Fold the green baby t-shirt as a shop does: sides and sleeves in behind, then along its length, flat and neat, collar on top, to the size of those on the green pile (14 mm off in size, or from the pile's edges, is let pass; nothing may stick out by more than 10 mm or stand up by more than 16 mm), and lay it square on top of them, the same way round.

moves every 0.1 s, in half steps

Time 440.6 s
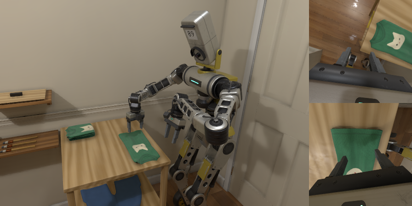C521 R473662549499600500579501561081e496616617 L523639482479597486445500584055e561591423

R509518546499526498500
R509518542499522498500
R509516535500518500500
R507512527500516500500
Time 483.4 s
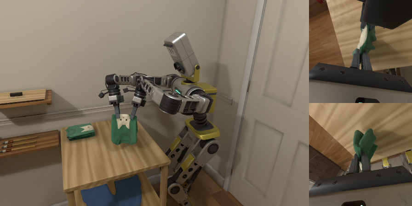C521 R451626517517594470507530595008e471591596 L469626515468591474506530595007e520581466

R458494490484520503500 L457496477484520503500
R453494488482520503500 L452494475483522505500
R450494485480520504500 L447494473481522506500
R445494484481522506500 L444494472482522508500
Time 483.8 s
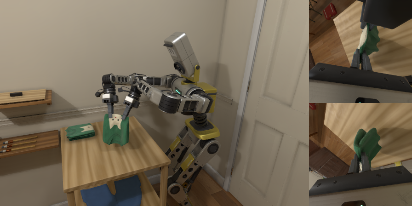C521 R442624514510590457518541589008e470593599 L460625510461587468518541589007e519581467

R443496485479522507500e495502513 L442494473482522508500e499494503
R445496484480522509500 L442496471480522509500
R444494487480522509500 L441494473479524511500
R443494485480522509500 L441494473481524511500
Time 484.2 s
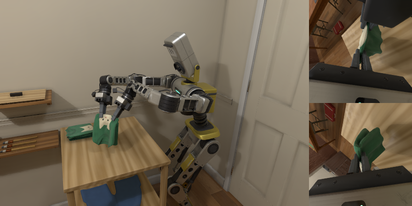C521 R428623511495581442531557576008e469594602 L445623504448577463531557576007e518581468

R445494484481522511500 L441494475482522510500
R451494486481520512500 L444496476483520512500
R454496489483518512500 L447496479483520512500
R457498490484518509500 L453496481483518512500
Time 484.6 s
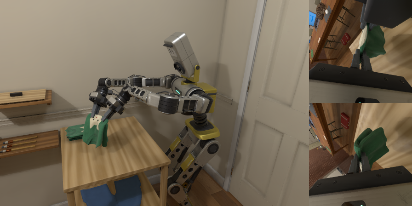C521 R418622509481573434536568565008e468597603 L434622499438569463536567565007e518583468

R459498491485516511500 L456496484486516513500
R463496494485516511500 L460498487488516512500
R465496495487516510500 L463498490488516512500
R465498500487514510500 L462498493486516513500
